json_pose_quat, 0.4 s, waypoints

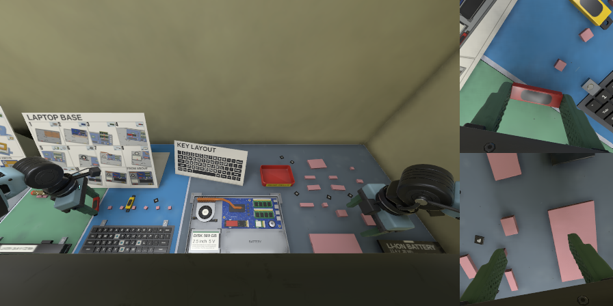R 318 -395 92, 0 0 -100, -100 0 0, 75. L 389 494 37, 0 -1 -100, -91 -41 1, 59. Base. Head 0 50. Camera 171 0 587, 64 0 -77, 0 -100 0
{"right": {"position": [0.318, -0.395, 0.092], "rotation": [0.000, 0.707, -0.707, 0.000], "gripper": 0.075}, "left": {"position": [0.389, 0.494, 0.037], "rotation": [0.004, 0.841, -0.541, 0.000], "gripper": 0.059}, "base": [0.000, 0.000, 0.000], "head": [-0.001, 0.879]}

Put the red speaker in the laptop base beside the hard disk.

{"right": {"position": [0.318, -0.396, 0.092], "rotation": [0.000, 0.710, -0.704, 0.000]}, "left": {"position": [0.367, 0.424, 0.064], "rotation": [0.004, 0.882, -0.470, -0.001], "gripper": 0.054}, "head": [0.000, 0.878]}
